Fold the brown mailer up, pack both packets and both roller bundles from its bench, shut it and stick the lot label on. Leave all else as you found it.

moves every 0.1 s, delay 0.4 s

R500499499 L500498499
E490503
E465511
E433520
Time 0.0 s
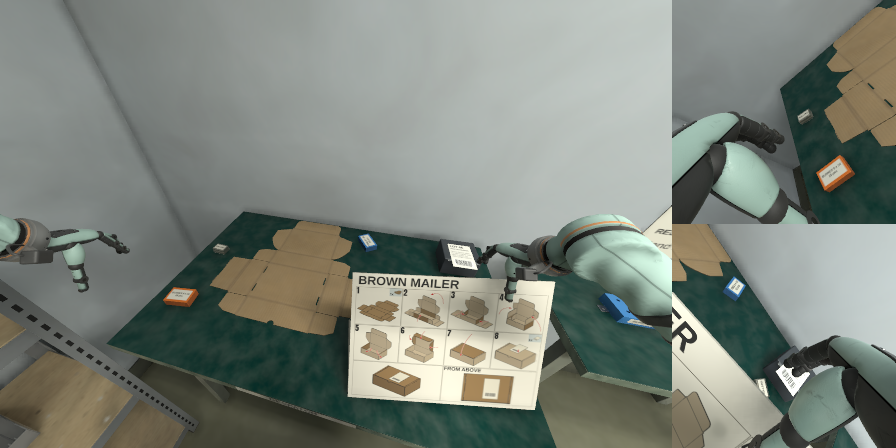C538 R584595326500600500498500600080t513490603i518589604m503590605e628579248 L382586324500600500501500400081t513510603i518411604m503411605e367576238 E499532

E408528
E400530
R501498499 L501499499 E414526
E445516
hold
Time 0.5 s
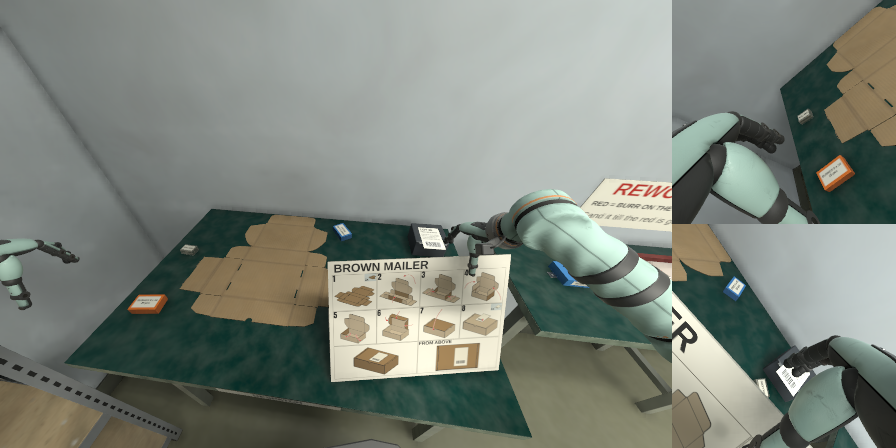C541 R565594340500600500481500598080t513490603i518589604m503590605e621578271 L366584303500600500519500402081t513510603i518411604m503411605e367575216 E489535

hold
hold
hold
hold
hold
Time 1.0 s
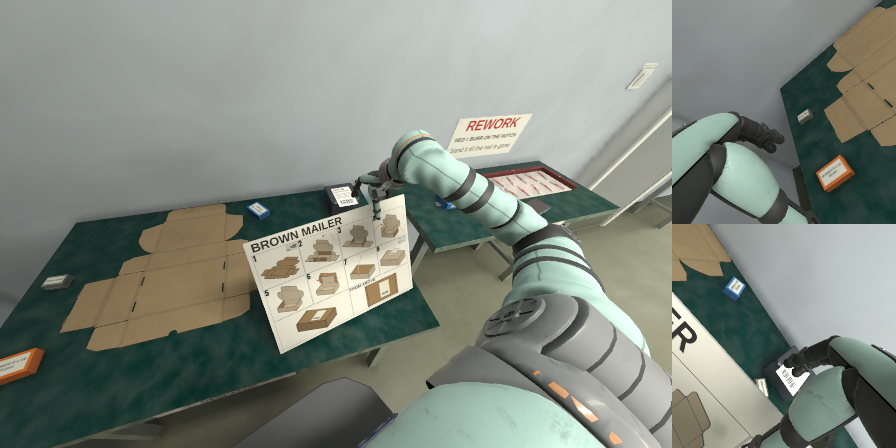C546 R521592357500600500448500586080t513490603i518589604m503590605e598575312 L347582253500600500552500414081t513510603i518411604m503411605e378573171 E469541

R494488497t500502501i500498501m500497500 L504499500501507501500
R487477495t500508501i500492501m500492500 L507499501502514503500
R482476492500500499500t500511501i500489501m500488500 L508499501503517503500
R481479491500500498500t500507500i500490500m500489500 L507500501502517502500
R479484488499499496500t500504500i500496500m500495500 L507500501502517502500
R477489485499499494500t500503500e475485520 L508500501503517503500e503512505
R476494483499499493500t500515501i500492501m500496500e471488520 L508500501503516503500e503512506
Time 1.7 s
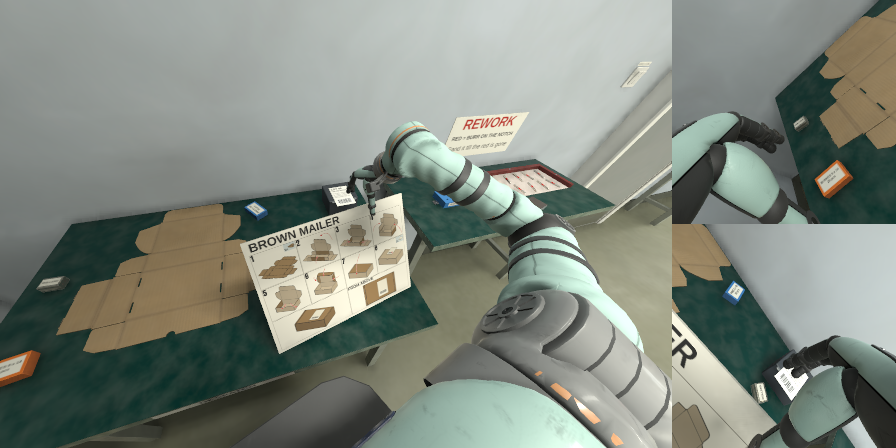C546 R517587356500600500448500585080t513492604i518586605m503587605e595571315 L348582253498600501543502410081t513510603i518411604m503411605e379575171 E469541

R475497482499498492500t500504500i500498500m500499500e468487519 L508499501502516502500e501509506
R474497482499498492500t500513500i500492500m500495500e465486518 L508499501502517502500
R474497482499499492500t500495499i500503499m500501500e463485517 L508499501502517503500
R474497481498499491500e462483515 L508499501502517503500
R475498481498498491500e461483512 L508500501502516502500
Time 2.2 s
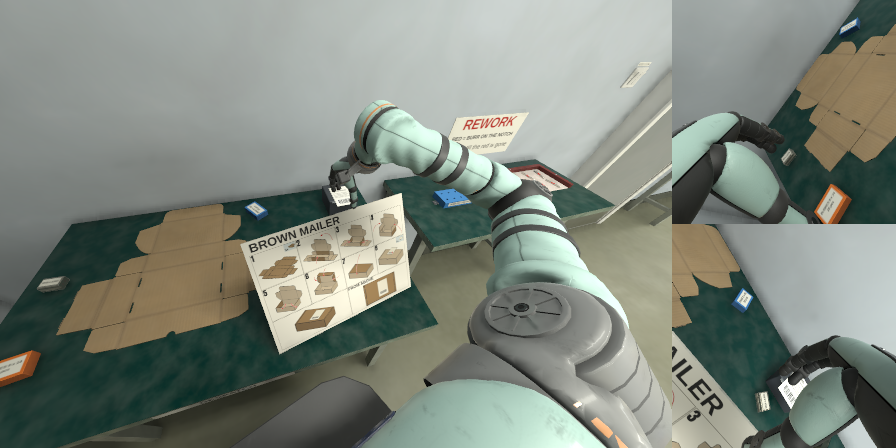C546 R506580349510600499447506585060t513503605i518576606m503576605e584561326 L352583254494600507512508401081t513510603i518411604m503411605e381581173 E469541

R475497481499498492500e462482509 L508499501503516502500
R475498481499499492500e459482506 L508500501503517503500
R475498482499499491500 L508499501502517503500
R475498482498499491500 L508499501502516502500
R475498481498499492500 L508500501502516502500
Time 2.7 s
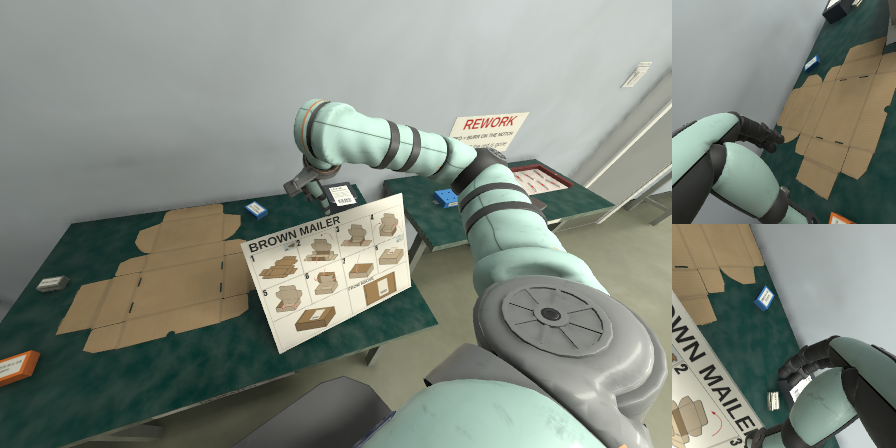C546 R492579340527596497447517583058t513505604i518575605m503575605e564552334 L356583255493599513480511403081t513510603i518411604m503411605e381583175 E469541

R475497481499498492500 L508499501502517503500
R475498481499498492500 L509499502502517503500
R477498483499499493500 L508499501502515502500
R487498490499499496500 L505498500502509502500
R497498496 L503498500501503501500
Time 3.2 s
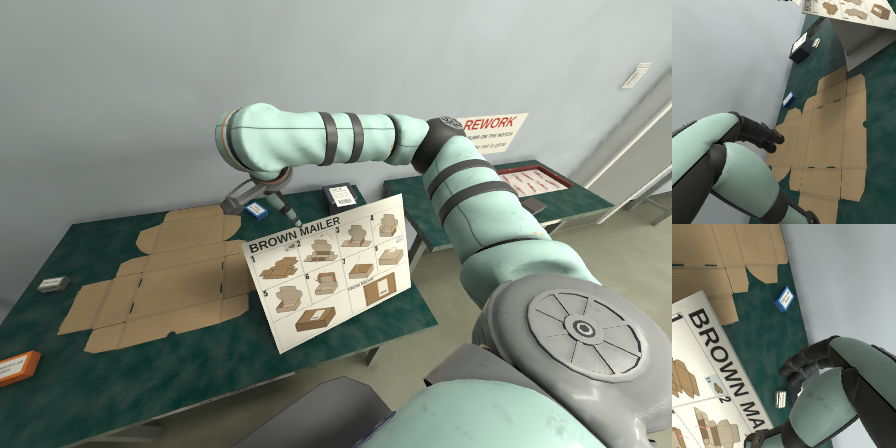C546 R478579330544590496449528581059t513504604i518575605m503576605e541541336 L360584256493598520450514415081t513510603i518411604m503411605e381584178 E469541

R502499499500500500500
hold
hold
hold
hold
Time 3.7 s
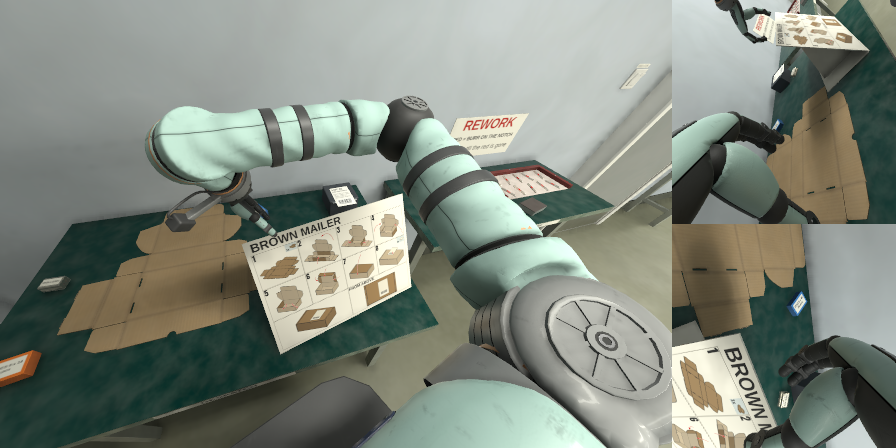C546 R469579323553584496451535580059t513504604i518575605m503576605e527534333 L363585257494597525432514428081t513510603i518411604m503411605e381583181 E469541

R502498499 L502498499
R503497499 L503497499
hold
hold
R501499500
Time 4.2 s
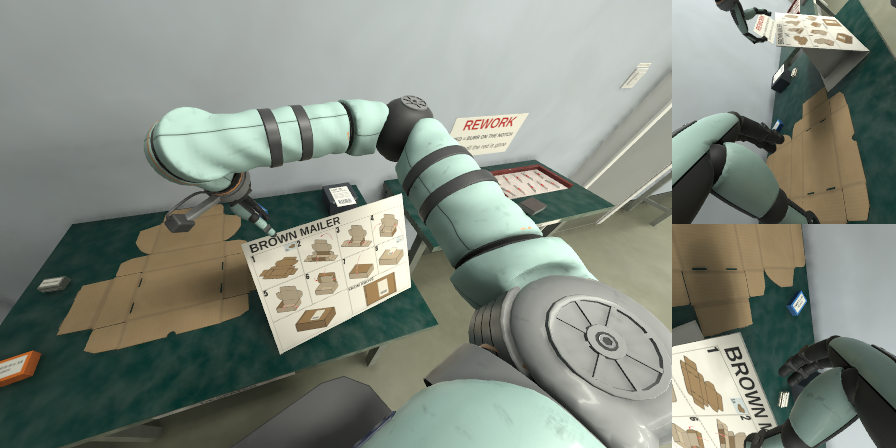C546 R468579323553584496451535580059t513504604i518575605m503576605e527534333 L362584257494597525432514428081t513510603i518411604m503411605e380583181 E469541

hold
R491501493500500497500t500507500i500494500m500494500e485492494
R473504480499499491500t500513500i500488500m500489500e456485481
R459506471498498486500t500513500i500487500m500488500e438489470
R455508468498497485500t500501500i500499500m500498500e436491461
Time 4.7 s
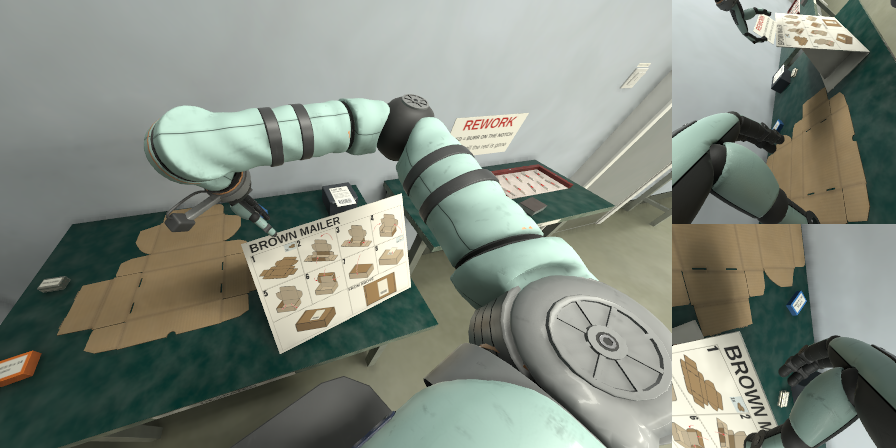C546 R468579323553584496451535580059t513504604i518575605m503576605e527534333 L363584257494597525432514428081t513510603i518411604m503411605e380583180 E469541

R461515472499498488500t500508499i500495499m500498499
R473524480499499492500t499500500i500498500m500497500
R487535489499499495500t500503500i500495500m500495500
R499544496t500501500m500496500
R508544499t501512498i500493499m500497499e499537505
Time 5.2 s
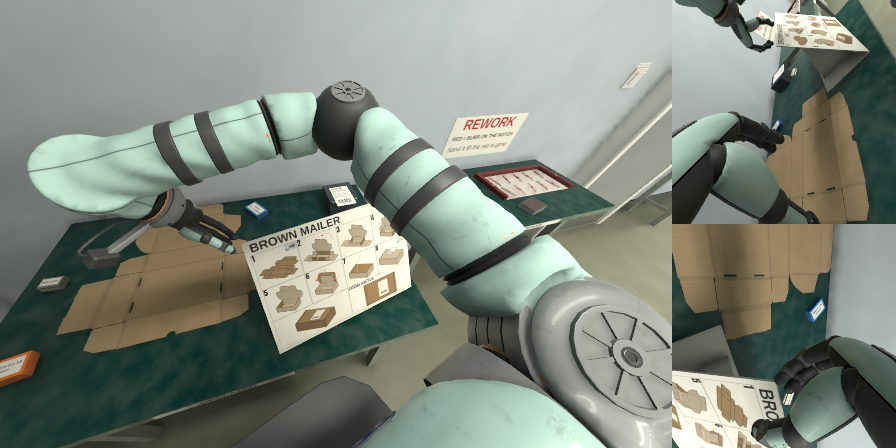C546 R450583310572570495459547578039t513514604i518565605m503566605e499528316 L363584257494597525432514428081t513510603i518411604m503411605e381583180 E469541

R515537499t500501500i500499500m500499500
R520529498t501507499i500495499m500497499
R524524497t500495501i500503501m500500501
R520516498
R510506499
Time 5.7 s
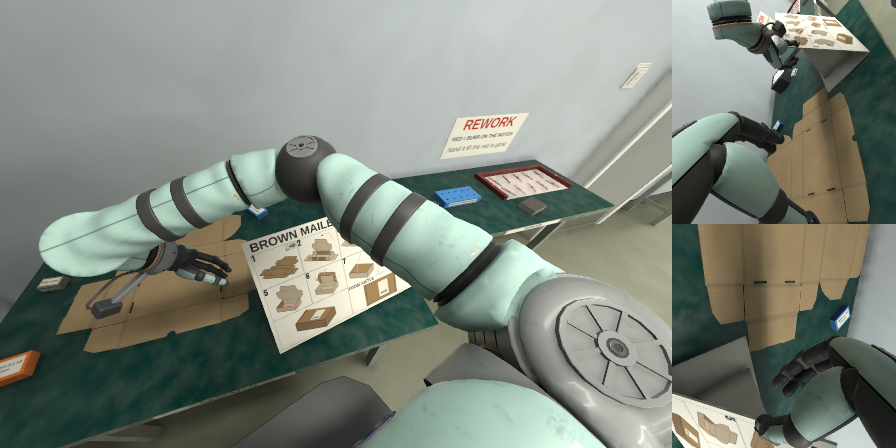C546 R447603307575566495461550577025t513522603i518558605m504561605e492542313 L363584257494597525432514428081t513510603i518411604m503411605e380583180 E469541

R504500500
hold
hold
R506503499t500505500i500494500m500494500
R512508499
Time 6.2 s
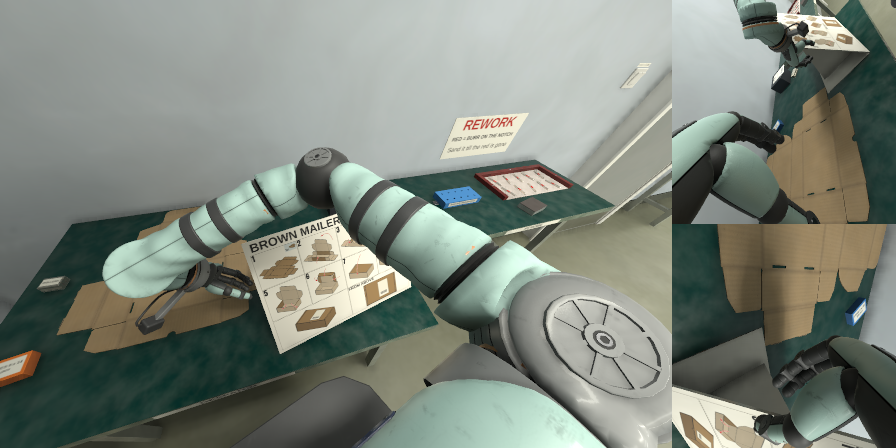C546 R455613306575566496460550577029t513518604i518560606m504561606e498548318 L363584257494597525432514428081t513510603i518411604m503411605e380583180 E469541

R515509499i500494499m500494499
R515509499t500504500i500494499m500494499
R514510499t500504500i500495500m500495500e508511506
R513509498m500495500
R509505499t500504500i500496500m500495500
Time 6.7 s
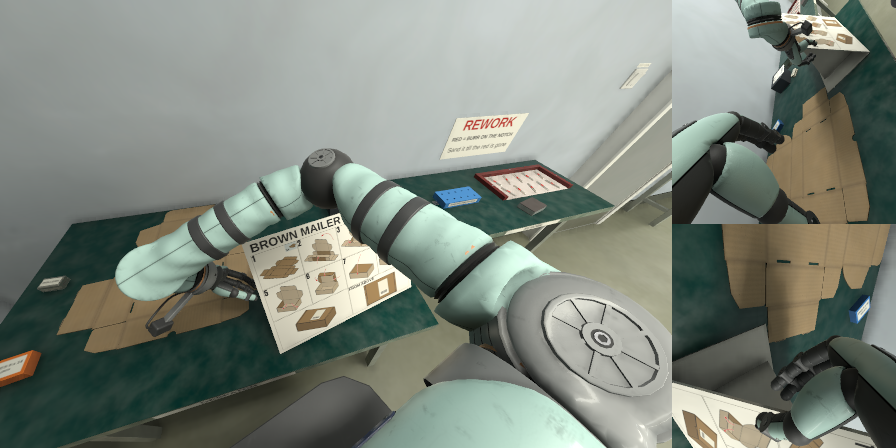C546 R459615306575566496460550577021t513522604i518556606m504556606e499549320 L363584257494597525432514428081t513510603i518411604m503411605e380583180 E469541

Rt500504500i500495500m500495500
Rt499504500i500495500m500495500
Rt499504500i500495500m500495500
Rt500504500i500495500m500500499
Rt500505500m500501500
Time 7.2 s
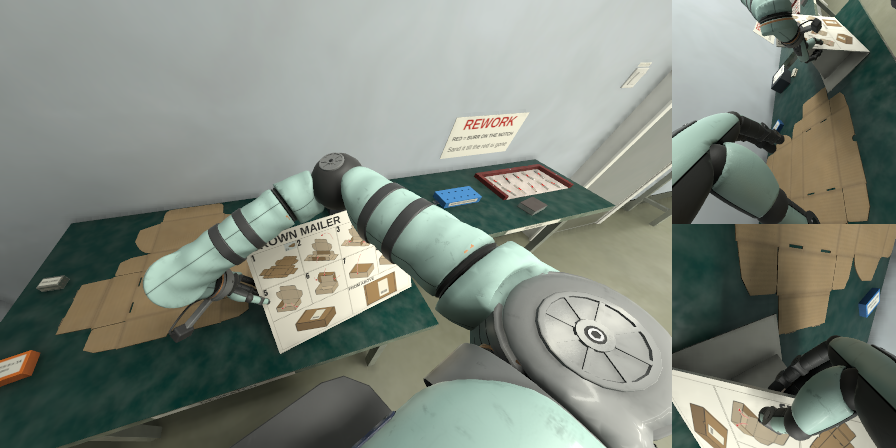C546 R464620305575566495460550577009t513527604i518549605m504548605e503552322 L363584257494597525432514428081t513510603i518411604m503411605e380583180 E469541

Rt500501500m500499500
Rt501510496i499492496m500495498
R502499500t502519491i498486493m500492496
R507499502t503526487i498483490m501491495
R513499504i497484491m501492496
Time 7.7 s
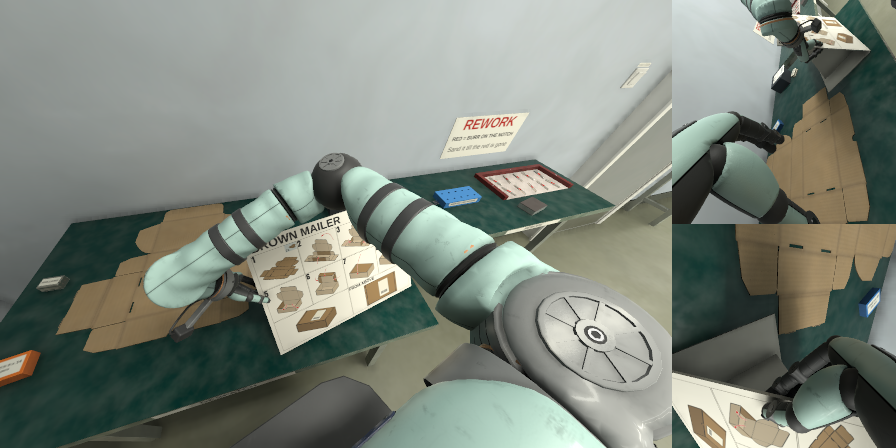C546 R464620305575566495460550577001t513531605i518544606m504546605e503552323 L363584257494597525432514428081t513510603i518411604m503411605e380583180 E469541

R519500507i495485492
R524500510
R528499513i498484492e524502513
R530499516
R531500517
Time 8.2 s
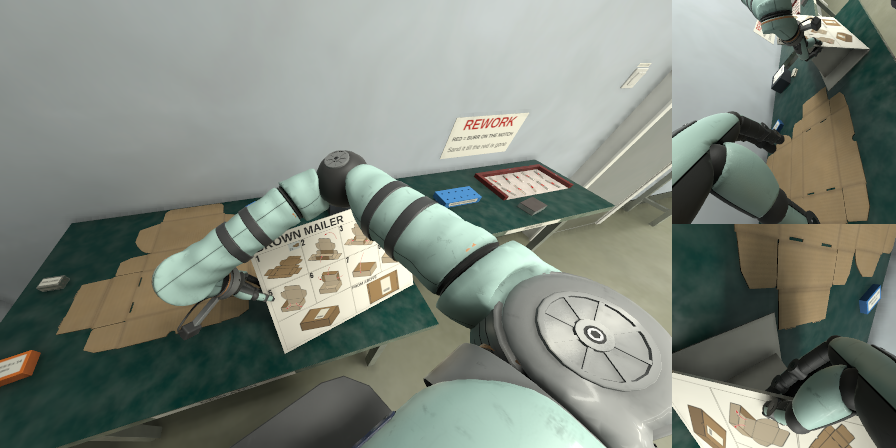C546 R469620307575566496460550577000t513533604i518542605m504543604e507551325 L363584257494597525432515428081t513510603i518411604m503411605e381583180 E469541

R532500517
R532500516
R531500516e533504509
R531500516
R530500516
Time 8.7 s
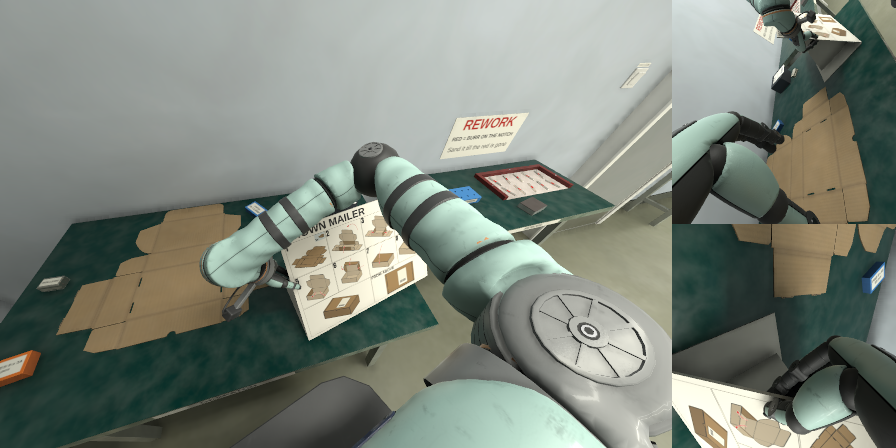C546 R482620315574567496460550577000t512533604i518542605m504543604e519551331 L363584257494597525432514428081t513510603i518411604m503411605e380583180 E469541

R526500514
R521500511
R517500509
R515500508
R514500507
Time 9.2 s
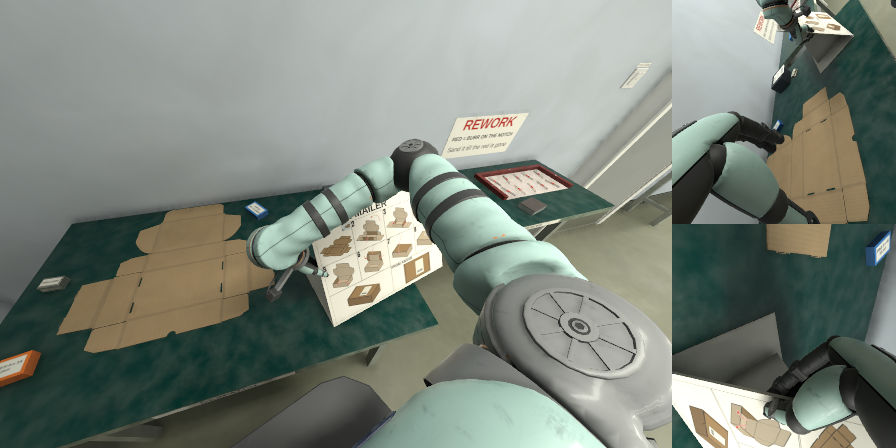C546 R498620324574567496460550577000t512533604i518542605m504543604e537551336 L363584257494597525432514428081t513510603i518411604m503411605e380583180 E469541

R513500506t505525488e514505500
R513500506
R513500507
R513500507
R512500506
